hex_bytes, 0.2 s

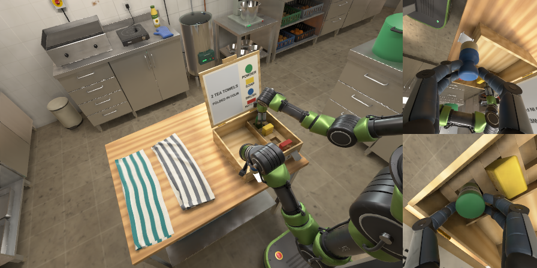R 254 864 813, 0 100 1, -5 1 -100, 42, tips 0 -30 145, 12 30 147, -12 28 146. L 148 716 434, 26 91 31, -76 -1 66, 27, tips 0 22 145, 12 -21 146, -12 -23 147. Base. Camera 952, -8 76 64, 99 11 0

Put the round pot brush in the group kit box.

7F580181F800800800C77800800800800800800800800800800800800800800800E7B800800800800800800800800800800800800
